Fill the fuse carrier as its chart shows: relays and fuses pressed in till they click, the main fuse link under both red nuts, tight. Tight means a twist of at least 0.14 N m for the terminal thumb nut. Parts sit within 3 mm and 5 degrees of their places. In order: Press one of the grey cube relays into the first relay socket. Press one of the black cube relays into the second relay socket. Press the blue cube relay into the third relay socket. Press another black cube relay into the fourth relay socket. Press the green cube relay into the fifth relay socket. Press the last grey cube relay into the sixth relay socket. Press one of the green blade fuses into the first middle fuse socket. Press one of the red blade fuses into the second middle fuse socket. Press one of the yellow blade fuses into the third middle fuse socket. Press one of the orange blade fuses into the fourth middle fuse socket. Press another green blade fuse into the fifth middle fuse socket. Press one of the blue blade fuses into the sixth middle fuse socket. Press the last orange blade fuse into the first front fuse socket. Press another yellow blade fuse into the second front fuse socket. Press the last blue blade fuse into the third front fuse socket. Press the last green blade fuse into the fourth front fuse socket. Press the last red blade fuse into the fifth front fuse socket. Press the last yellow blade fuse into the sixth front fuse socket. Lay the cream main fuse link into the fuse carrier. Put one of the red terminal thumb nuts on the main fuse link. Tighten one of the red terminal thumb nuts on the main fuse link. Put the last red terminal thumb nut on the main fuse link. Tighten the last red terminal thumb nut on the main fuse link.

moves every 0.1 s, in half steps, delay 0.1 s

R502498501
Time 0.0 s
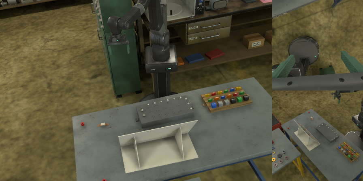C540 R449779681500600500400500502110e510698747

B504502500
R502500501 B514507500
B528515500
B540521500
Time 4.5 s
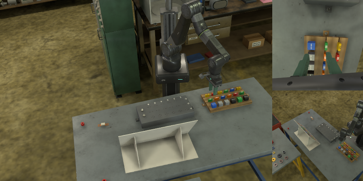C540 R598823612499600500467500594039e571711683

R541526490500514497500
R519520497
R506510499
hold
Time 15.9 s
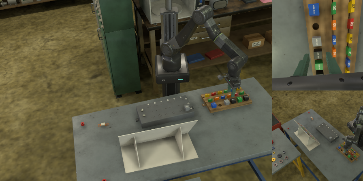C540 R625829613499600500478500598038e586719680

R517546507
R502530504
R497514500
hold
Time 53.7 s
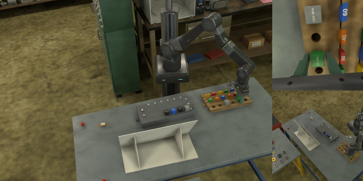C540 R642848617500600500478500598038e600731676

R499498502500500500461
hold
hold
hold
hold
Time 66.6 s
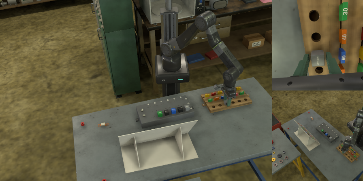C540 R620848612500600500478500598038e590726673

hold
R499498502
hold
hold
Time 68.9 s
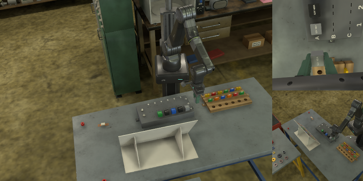C540 R569827601500600500478500598026e559713674

R388498478
R390498479
R390500479
R390500479
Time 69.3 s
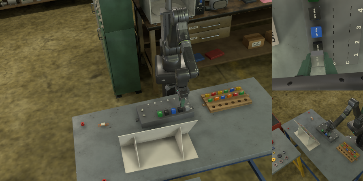C540 R542827595500600500478500598026e548714670

R390498479
R390498479
R390502479
R394508480
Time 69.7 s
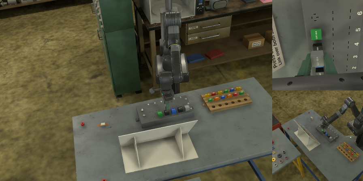C540 R518827590500600500478500598026e538717665

R415524485
R442538489
R472538495
R492528501
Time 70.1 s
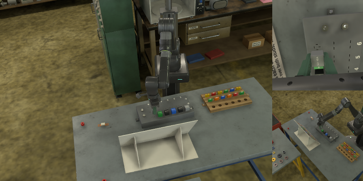C540 R500833586500600500478500598026e528723658

R500514503
hold
hold
hold
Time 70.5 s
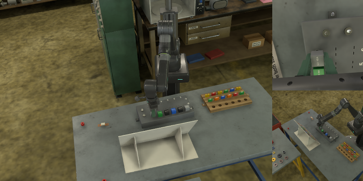C540 R498837586500600500478500598026e528725656

hold
hold
R503498502
hold
R503498502
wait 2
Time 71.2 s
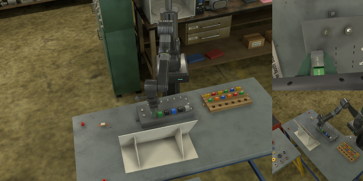C540 R499837586500600500478500598026e528725656

R499502502
R499506502
R500506500
R502506501
R502506501
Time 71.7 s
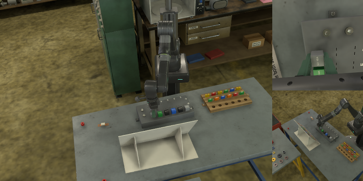C540 R499838586500600500478500598026e528725656

R500506503
R500504503
hold
hold
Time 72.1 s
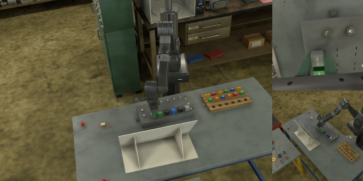C540 R499839586500600500478500598026e528726655

R500508503
R500512503
R500516503
R500518503
R500520503
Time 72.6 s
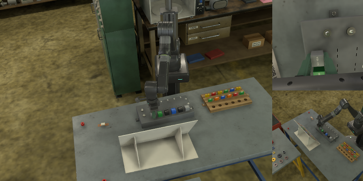C540 R499840586500600500478500598026e527726655

R500520503
hold
hold
R502506501
R500498503
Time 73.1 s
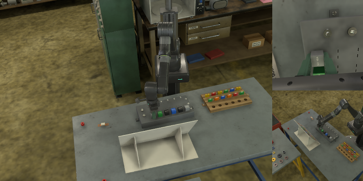C540 R499841586500600500478500598026e527727654

R500496503
hold
hold
R500496503500500500515
R500496503500500500512
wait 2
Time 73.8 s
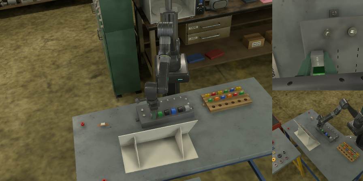C540 R499841586500600500478500598026e527726655

hold
hold
R502498501
hold
hold
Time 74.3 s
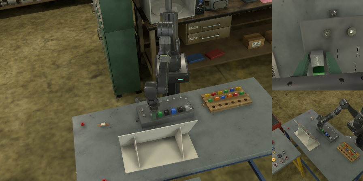C540 R499841586500600500478500598038e527726655

hold
R502478501
R507456505500500500481
R528440512
R554442521
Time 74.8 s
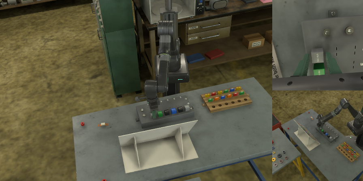C540 R499836586500600500478500598038e528724657

R580460529
R595482535
R601494537
R603496538
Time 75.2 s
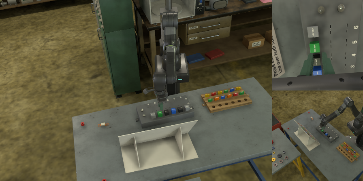C540 R514828592500600500478500598019e536717665

R603498538
R602500540
R600500538
R603500538
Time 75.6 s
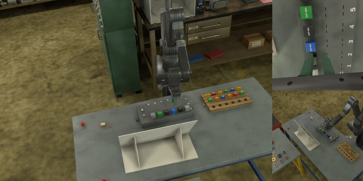C540 R536827599499600500478500598019e546712672

R603498538
R600498538
R600498538
R601498537
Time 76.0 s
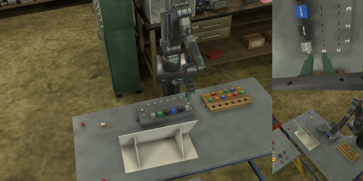C540 R558828607499600500478500598019e555709679

R603498538
R600502538
R598510537
R592522535
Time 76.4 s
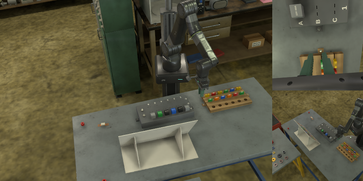C540 R580828615499600500478500598019e564709684

R565542526
R534554514
R511548505
R503532502
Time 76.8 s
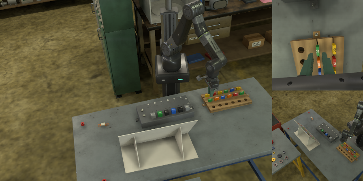C540 R595836621499600500478500598019e573712682

R499516502
hold
hold
hold
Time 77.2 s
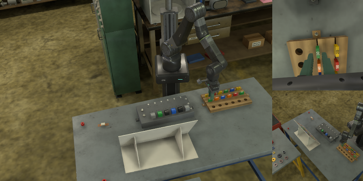C540 R596841621500600500478500598019e575714680

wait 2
R496498502
hold
R496498502
hold
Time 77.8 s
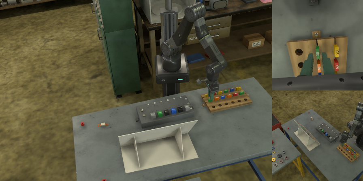C540 R595840621500600500478500598019e574714680

hold
R499508502
R499520502
R498524503
R498524503
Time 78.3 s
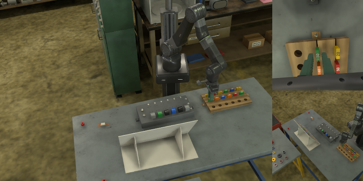C540 R595843621500600500478500598019e575715679

R497520500
R497516500
R499508502
R499502502
